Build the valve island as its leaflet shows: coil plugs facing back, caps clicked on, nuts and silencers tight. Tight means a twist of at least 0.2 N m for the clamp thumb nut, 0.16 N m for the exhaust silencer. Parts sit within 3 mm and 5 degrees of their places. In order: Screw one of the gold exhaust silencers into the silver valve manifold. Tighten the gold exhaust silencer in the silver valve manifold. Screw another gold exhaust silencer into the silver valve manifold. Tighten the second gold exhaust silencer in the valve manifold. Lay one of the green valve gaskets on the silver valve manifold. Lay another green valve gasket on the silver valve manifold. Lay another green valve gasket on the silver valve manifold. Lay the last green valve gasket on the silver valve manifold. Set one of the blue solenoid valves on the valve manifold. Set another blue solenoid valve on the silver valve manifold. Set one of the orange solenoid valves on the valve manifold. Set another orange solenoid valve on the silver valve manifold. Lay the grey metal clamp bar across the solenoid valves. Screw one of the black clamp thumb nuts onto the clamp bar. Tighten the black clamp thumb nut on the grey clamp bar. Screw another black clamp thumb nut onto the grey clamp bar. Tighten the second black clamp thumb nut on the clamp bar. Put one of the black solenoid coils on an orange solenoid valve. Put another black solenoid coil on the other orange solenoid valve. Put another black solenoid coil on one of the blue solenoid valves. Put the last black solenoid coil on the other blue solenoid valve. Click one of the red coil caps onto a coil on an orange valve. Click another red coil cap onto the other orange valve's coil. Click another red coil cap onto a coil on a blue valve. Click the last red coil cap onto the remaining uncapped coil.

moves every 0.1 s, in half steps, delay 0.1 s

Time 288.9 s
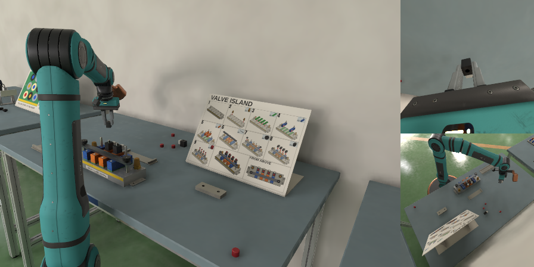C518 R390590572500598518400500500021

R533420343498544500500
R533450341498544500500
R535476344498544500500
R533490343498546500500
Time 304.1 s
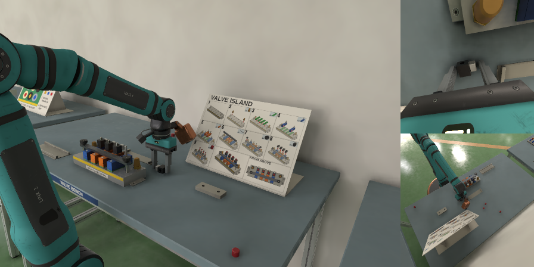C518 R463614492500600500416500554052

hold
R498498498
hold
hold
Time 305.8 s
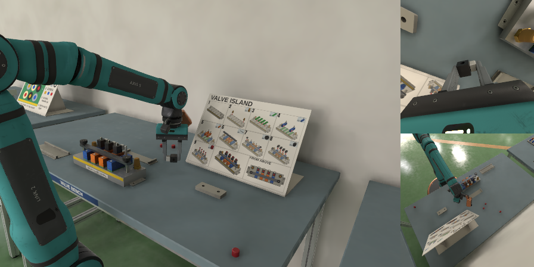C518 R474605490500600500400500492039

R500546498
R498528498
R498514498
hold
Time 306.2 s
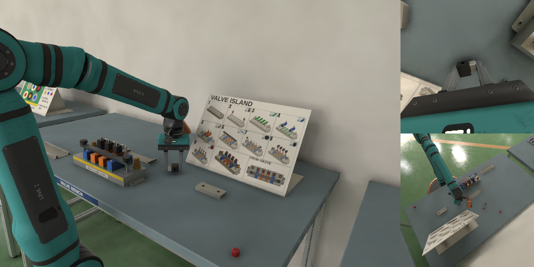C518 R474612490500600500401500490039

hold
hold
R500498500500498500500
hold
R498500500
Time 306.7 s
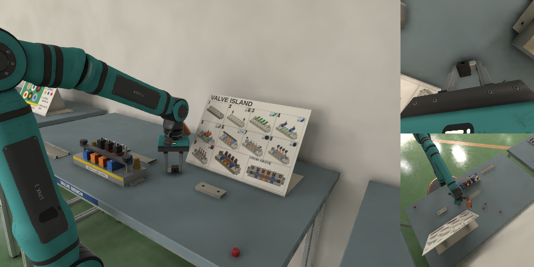C518 R474613490500600500401500489039

R498502500
R498504498
R500504498
hold
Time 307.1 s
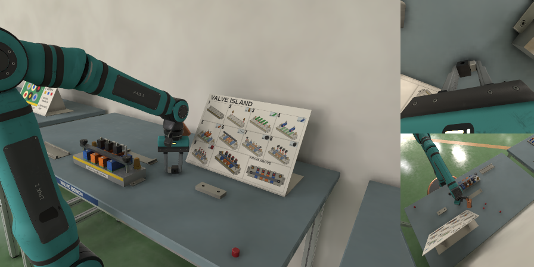C518 R474613490500600500401500489039

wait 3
R498498500
R498500500
hold
hold
R498500500500500500513
hold
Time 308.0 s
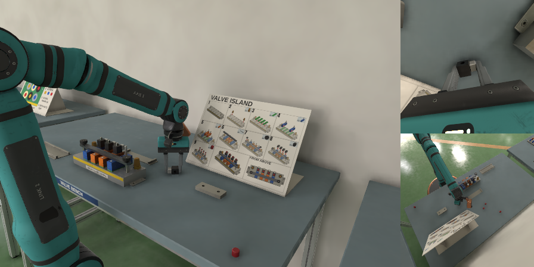C518 R474614490500600500401500489040

hold
hold
R498490498
R498478498
R498456498500506500500
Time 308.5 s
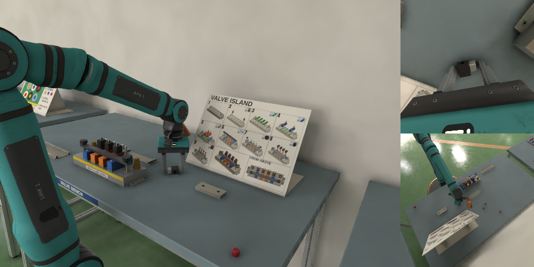C518 R474614490500600500401500489052

R498432498498514500500
R499426496496532499500
R499440494492556501500
R499464494487582502500
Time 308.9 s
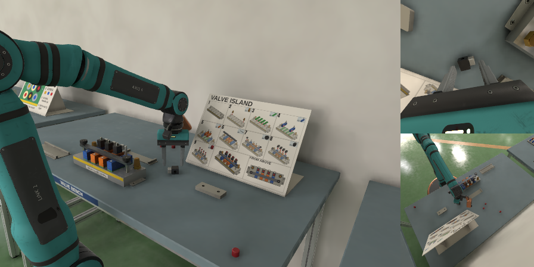C518 R474604490500600499400500499052

R497482493483600505500
R497492493482610507500
R496496491484614509500
R493496493486616512500
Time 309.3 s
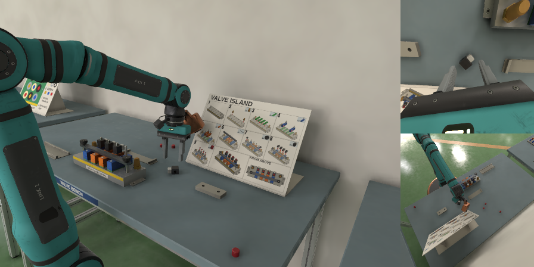C518 R474601489494599492414499551052

R493496495487618514500
R492498497489618516500
R494498499491618517500
R494498499495618517500
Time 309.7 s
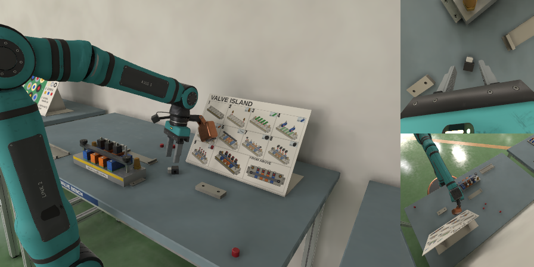C518 R473601488481598493463499593052

R494496501499618518500
R495496503503616519500
R497496506505616519500
R501496506507616518500
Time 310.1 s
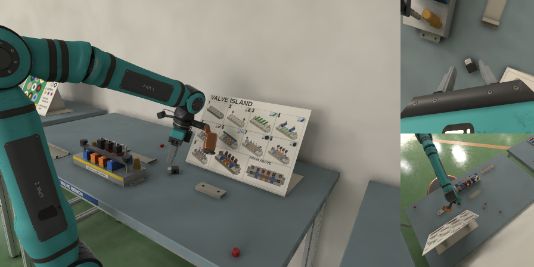C518 R472601489472595509528499596052

R501496506509618516500
R503496505512616514500
R505496505514614511500
R508496503515602509500
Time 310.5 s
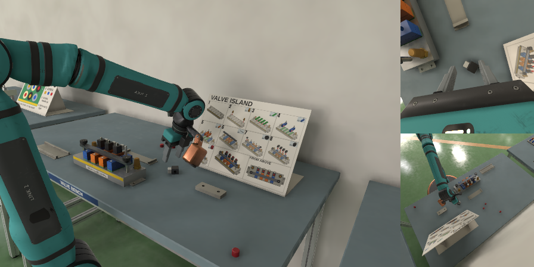C518 R472600490476592532580500560052

R508496501513586504500
R506496499510562502500
R504498499506540501500
hold
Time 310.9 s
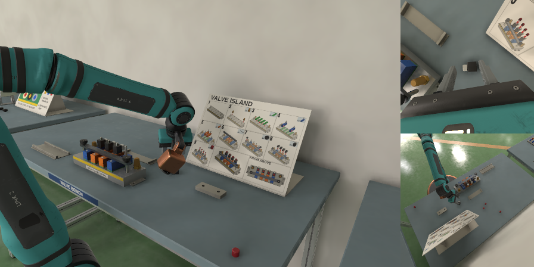C518 R474600490492589545599500517052

R500502498502510500500
R500512498
R500526498
R500534500
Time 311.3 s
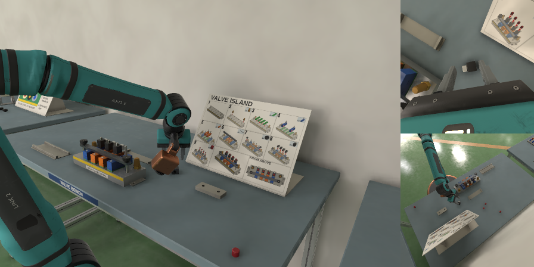C518 R474601490495588547599500511052

R500530500
R498520500
R498510498
hold
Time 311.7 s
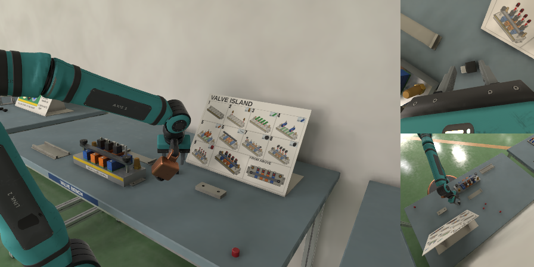C518 R474606490495588547599500511052

hold
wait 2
R500500498
R500502498
R500506498
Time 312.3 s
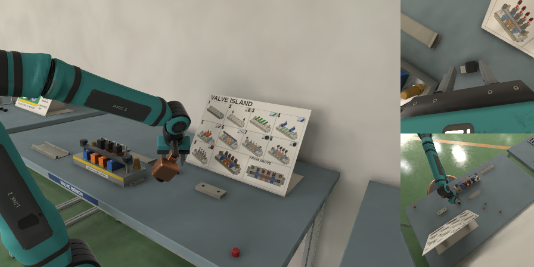C518 R474607490495588547599500511052

R498510498
R498512498
R498512498
R500512498
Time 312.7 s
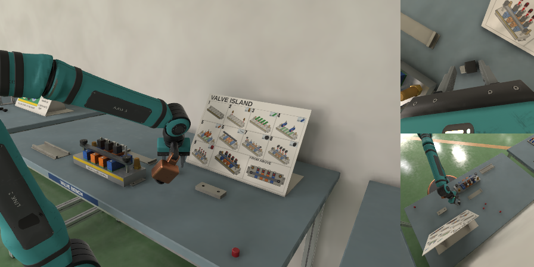C518 R474609490495588547599500511052

R500512498
R500512498
R498512498
R498512498
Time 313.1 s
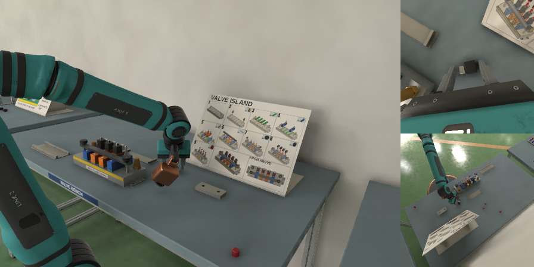C518 R474611490495588547599500511052

R498510498
R498510498
R500508498
hold
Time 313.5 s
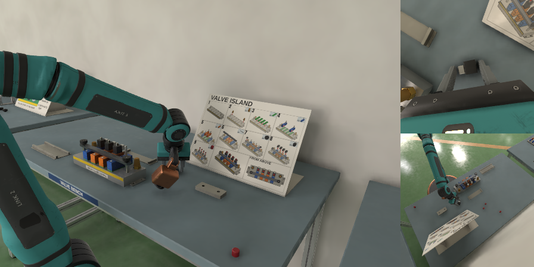C518 R474613490495588547599500511052

hold
hold
R498498500500498500475
hold
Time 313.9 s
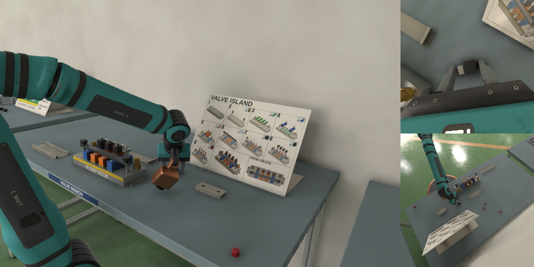C518 R474613490495588547599500511042

hold
hold
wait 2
R498484498498500500500
R498468498496500499500
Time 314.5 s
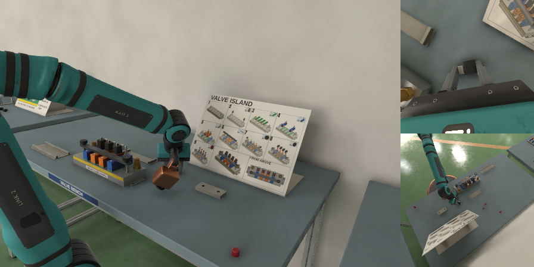C518 R474613490494588546599500512039

R499442496488498498500
R499424496478496496500
R499430496469494494500
R498448498461492493500
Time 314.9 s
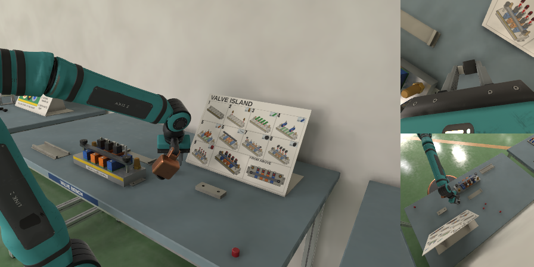C518 R474603490495593537599500513039

R499472496456492494500
R499488496452492493500
R499496494453492491500
R499498494453492491500
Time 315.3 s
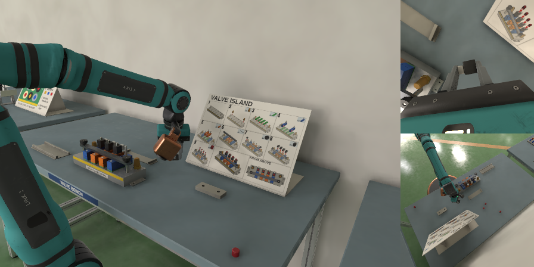C518 R474600489498599513598500517039

R499498494453492489500
R499498496453492489500
R501496496453492489500
R501496496453492489500
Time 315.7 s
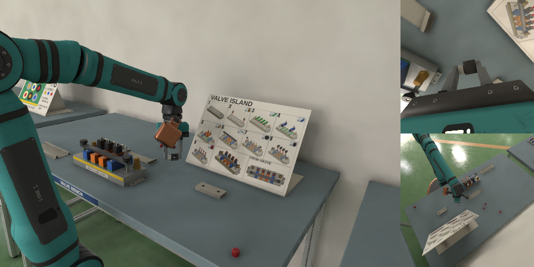C518 R473600489503599487598500522039

R501494496454492487500
R501494496454492487500
R499494496454492487500
R501492496454492487500
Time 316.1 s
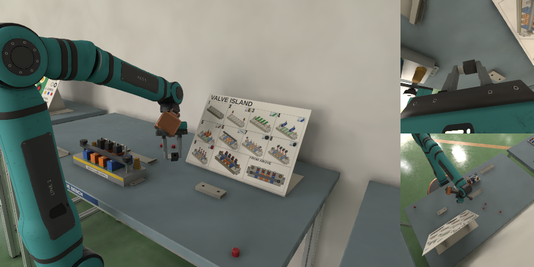C518 R474600488510592462596500526039

R501492496454492485500
R501492496454492485500
R501490496454492485500
R500490498454492485500
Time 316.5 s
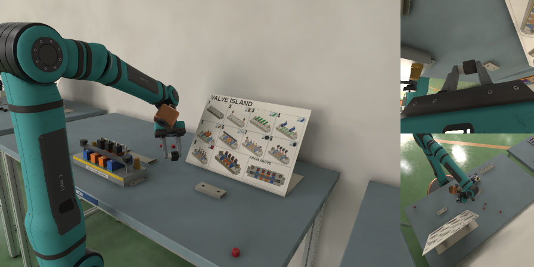C518 R474598488519578441595500531039

R500494500458492486500
R500504500462494485500
R500526498472496489500
R500548498479496492500
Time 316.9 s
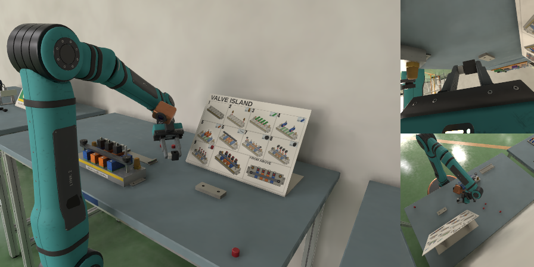C518 R474599488527562426594500534039

R500562498
R500562498
R498548498498500500500
R498530500
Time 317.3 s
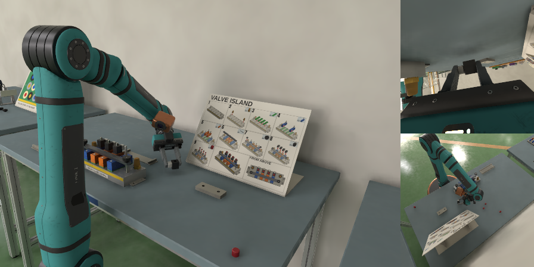C518 R474609488529557423594500535039

hold
hold
R500500498
hold
hold
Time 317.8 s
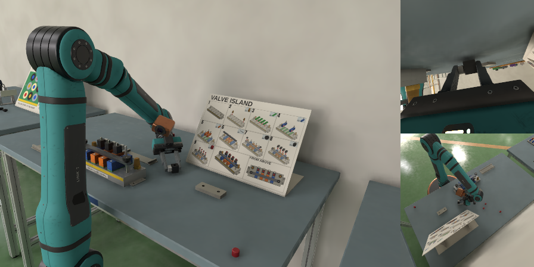C518 R474611488529557423594500535039

hold
R500500498
R500502498
R500504498
R498504498
hold
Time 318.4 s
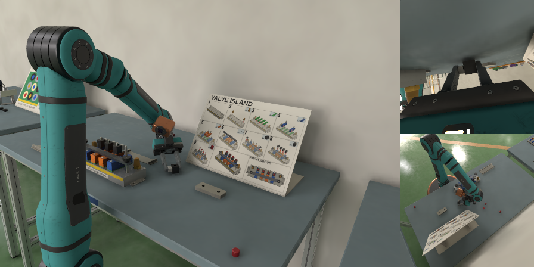C518 R474611488529557423594500535039

hold
hold
R500500500500500500513
hold
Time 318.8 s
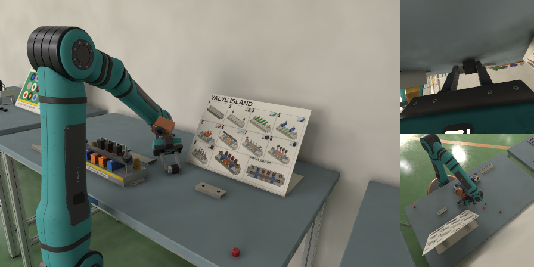C518 R474612488529557423594500535040

hold
hold
R498490498
R498478498
R498456498502498500500
